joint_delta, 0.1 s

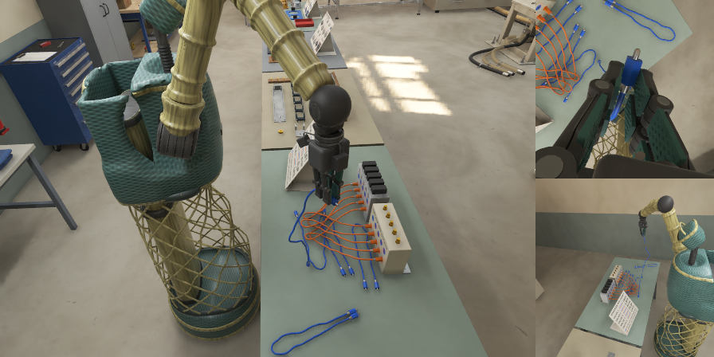R joints 160 -5 -53 114 21 -55 2, 488 -598 570, 3 -6 -100, -90 -44 0, 15. Torso joints 834. Base. Camera 307 -1196 1141, 4 76 -65, 99 -10 -5

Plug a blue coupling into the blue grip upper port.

R498477469473510444447485 B500500500
